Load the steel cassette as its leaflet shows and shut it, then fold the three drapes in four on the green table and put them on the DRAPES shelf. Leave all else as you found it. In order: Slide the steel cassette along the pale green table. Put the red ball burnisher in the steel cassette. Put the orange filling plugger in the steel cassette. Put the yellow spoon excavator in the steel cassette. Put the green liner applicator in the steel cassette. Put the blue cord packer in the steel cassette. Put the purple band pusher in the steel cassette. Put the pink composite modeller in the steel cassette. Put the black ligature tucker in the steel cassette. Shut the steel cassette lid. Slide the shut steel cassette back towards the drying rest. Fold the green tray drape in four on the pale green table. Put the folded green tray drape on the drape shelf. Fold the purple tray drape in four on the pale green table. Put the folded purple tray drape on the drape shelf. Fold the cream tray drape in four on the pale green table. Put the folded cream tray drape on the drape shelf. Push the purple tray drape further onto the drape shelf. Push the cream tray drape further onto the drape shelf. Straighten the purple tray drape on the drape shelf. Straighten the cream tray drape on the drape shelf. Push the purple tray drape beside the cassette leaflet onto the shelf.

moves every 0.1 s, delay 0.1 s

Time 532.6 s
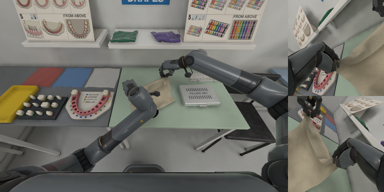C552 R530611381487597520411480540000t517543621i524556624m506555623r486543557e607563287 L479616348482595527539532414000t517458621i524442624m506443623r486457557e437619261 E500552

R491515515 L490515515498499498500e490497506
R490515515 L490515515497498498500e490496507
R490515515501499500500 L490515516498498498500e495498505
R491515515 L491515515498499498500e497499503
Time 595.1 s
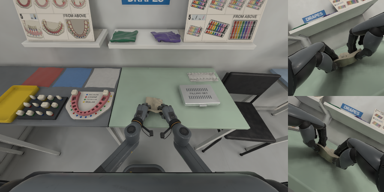C552 R526651339473578556491440580000t518541622i525558624m506556623r486543557e577615213 L505652340534577554493559420000t517461623i524444625m506445624r486457557e433621226 E500552

R499490507499500501500 L501489504499500500500e495500508
R500485510 L501484508497500500500e495501512
R501480511498501500500 L501479512497500500500e493501517
R501474514496501500500 L500474514497500500500t500492497i500505498e490500524
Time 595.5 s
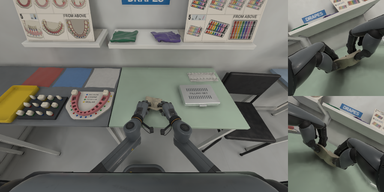C552 R526645342472579555492441580000t518541622i525558624m506556623r486543557e586613219 L505646342534578552493557418000t517461623i524444625m506446624r486457557e431622229 E500552

R500470517496500500500 L499470516496500501500t500493498
R500469518497500499500 L499469517496500501500
R499468518497500499500 L499468518497500500500
R498468519 L498467518498500500500
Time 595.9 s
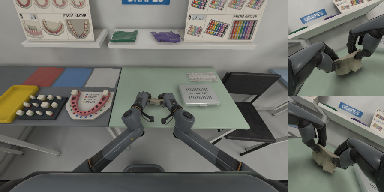C552 R526632349473581551492445583000t518541622i525558624m506556623r486543557e599607235 L505633350533581548493553416000t517461623i524444625m506445625r486457557e427621240 E500552

R498468520499500500500e512485533 L497468519
R498468520499500500500 L497468519499500501500
R497468520499500500500 L497468519e496492531
R497468519 L497468518499500500500
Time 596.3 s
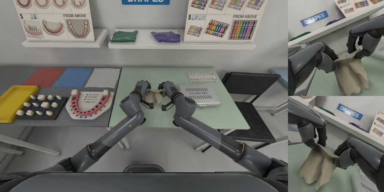C552 R525619357472583549492447584000t518541622i525558624m506556623r486543557e605601249 L504619358533582547493551415000t517461623i524444625m506445625r486457557e426619253 E500552

R497467518 L497468518
R496466515501501500500 L496467515502500500500
R495465513502501500500 L495466512503500500500
R495465510504500500500e500490519 L494465510504500500500
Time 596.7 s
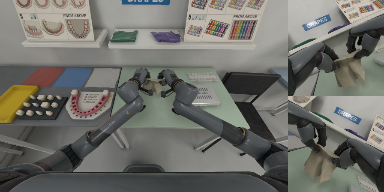C552 R523604365472582550493447584000t518541622i525558624m506556623r486543557e606596260 L502605365533582547493552415000t517461623i524444625m506445625r486457557e425616264 E500552

R494465509505500499500e500490517 L494465510505500500500
R494465509505500499500e498491517 L494465509505500499500
R494464509505500500500e497491517 L494465509505500499500
R494465509505500500500 L494465509505500500500
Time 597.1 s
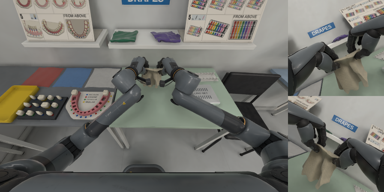C552 R521589369473579555492441580000t517541622i525558624m506556623r486543557e605592269 L500590370534578553493558419000t517461623i524444625m506445625r486457557e425612271 E500552

R494465509505500500500 L494465509505500500500e496488518
R495465509506500500500 L494466509505500500500
R495465509506500500500 L494465509505500500500
R494465509505500499500 L494465508505500499500
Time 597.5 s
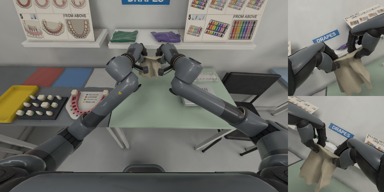C552 R518573373473574561492435576000t517541622i525558624m506556623r486543557e603588276 L497574374534574558493564423000t517461623i524444625m506445625r486457557e423607279 E500552

R494464509505500499500e494486519 L494465509505500499500
R494465509505500500500e495485518 L494466509505500500500
R494465509505500500500 L494465509506500500500
R494465510505500500500 L494465509506500500500
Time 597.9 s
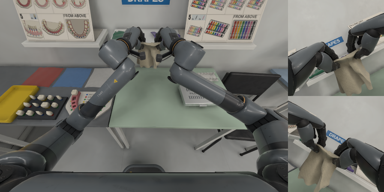C552 R516557377473570566491430571000t517541622i525558624m506556623r486543557e601582284 L495559378534569564493569428000t517461623i524444625m506445625r486457557e424602286 E500552

R494465510505500500500 L494466510505500500500
R494466512505500500500 L494467513505500499500e499482516
R494468515506500500500 L494468515505500499500
R494469518506500500500 L493469518506500499500
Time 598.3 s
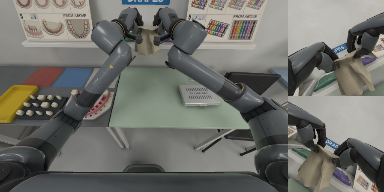C552 R513542382474565571491425565000t517541622i525558624m506556623r486543557e597577292 L492544384535564569494575434000t517461623i524444625m506445625r486457557e424595293 E500552

R494471520506500500500e489485515 L494471520506500500500
R495476518505500499500 L495476518505499500500t500492497m500504498
R496480515504500499500 L496480515504499500500
R497484511503500500500 L498485511503500499500t500493498
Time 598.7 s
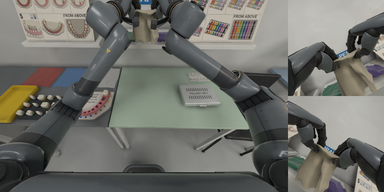C552 R511531390474560576490420560000t517541622i525558624m506556623r486543557e592570298 L490532392535558573494579440000t517461623i524444625m506445625r486457557e424588299 E500552

R498489507503500501500 L498489507502500499500
R499495504 L499494504
R500498501 L499498501501500500500
hold
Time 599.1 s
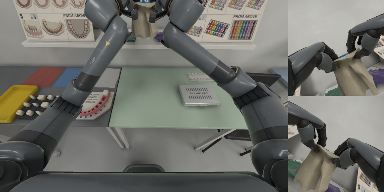C552 R510527394474557578491418557000t517541622i525558624m506556623r486543557e589568301 L489528395535556575495581441000t517461623i524444625m506445624r486457557e425585301 E500552

hold
hold
hold
B503500500
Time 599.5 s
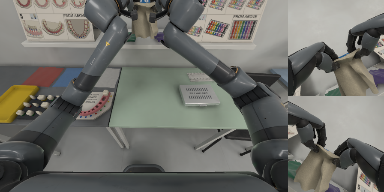C552 R510527393474557578491418557000t517541622i525558624m506556623r486543557e589568301 L489528395535556575495581442000t517461623i524444625m506445624r486457557e425585301 E500552

B514500500
B529500500
B540500500
B544500500
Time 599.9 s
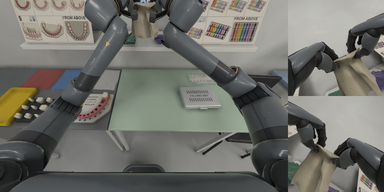C552 R510526394474557578491418556000t517541622i525558624m506556623r486543557e589569300 L489527395535555575495582442000t517461623i524444625m506445624r486457557e425585301 E500552

B540500500
B528500500
hold
hold
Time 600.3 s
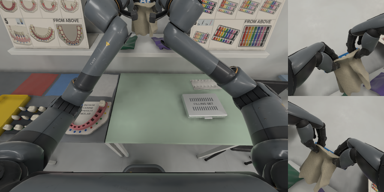C553 R510528393474558577491419558000t517541622i525558624m506556623r486543557e589568296 L489529394535557574495581441000t517461623i524444625m506445624r486457557e425585297 E500552

hold
hold
R500500501
hold
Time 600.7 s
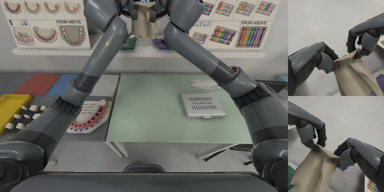C552 R510525393474556578491418556000t517541622i525558624m506556623r486543557e589569303 L489526395535555576495582443000t517461623i524444625m506445624r486457557e425585303 E500552

hold
hold
hold
hold
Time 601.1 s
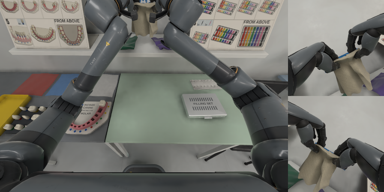C552 R510527393474557578491418557000t517541622i525558624m506556623r486543557e589568300 L489528395535556575495581442000t517461623i524444625m506445624r486457557e425585300 E500552

hold
E500494
E500474
E500446
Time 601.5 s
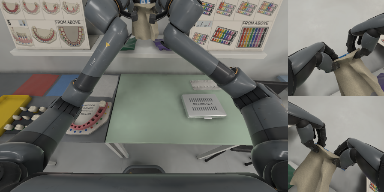C551 R510527393474557578491418557000t517541622i525558624m506556623r486543557e589569300 L489528395535556575495581442000t517461623i524444625m506445624r486457557e425585300 E500551

R500499498 L500499498 E500424
E500422
E500441
hold
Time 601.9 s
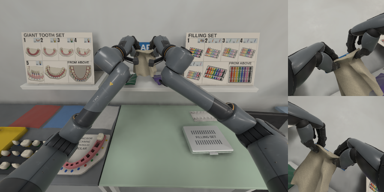C534 R510533390474557578491418557000t517541622i525558624m506556623r486543557e589575297 L489534391535556575495581442000t517461623i524444625m506445624r486457557e425591298 E500534

hold
hold
hold
hold
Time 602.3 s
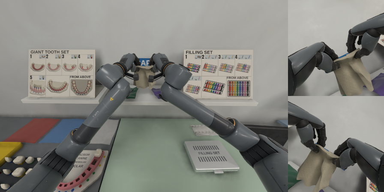C530 R510535389474557578491418557000t517541622i525558624m506556623r486543557e589577296 L489536391535556575495581442000t517461623i524444625m506445624r486457557e425593297 E500530

hold
hold
hold
hold
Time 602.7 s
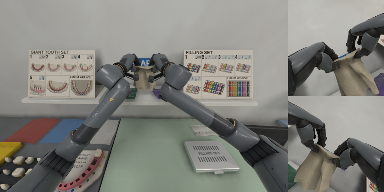C530 R510535389474557578491418557000t517541622i525558624m506556623r486543557e589577296 L489536391535556575495581442000t517461623i524444625m506445624r486457557e425593297 E500530

hold
hold
hold
hold
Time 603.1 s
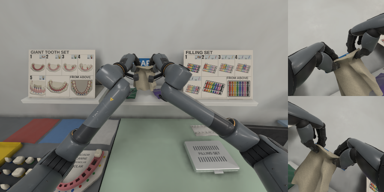C530 R510535389474557578491418557000t517541622i525558624m506556623r486543557e589577296 L489536391535556575495581442000t517461623i524444625m506445624r486457557e425593297 E500530

hold
hold
hold
hold
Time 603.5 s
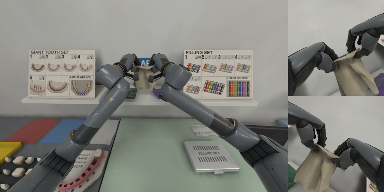C530 R510535389474557578491418557000t517541622i525558624m506556623r486543557e589577296 L489536391535556575495581442000t517461623i524444625m506445624r486457557e425593297 E500530

hold
hold
hold
hold
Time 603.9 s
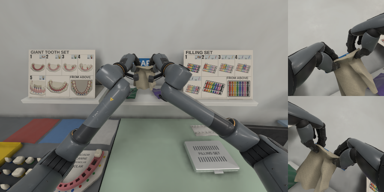C530 R510535389474557578491418557000t517541622i525558624m506556623r486543557e589577296 L489536391535556575495581442000t517461623i524444625m506445624r486457557e425593297 E500530

hold
hold
hold
hold
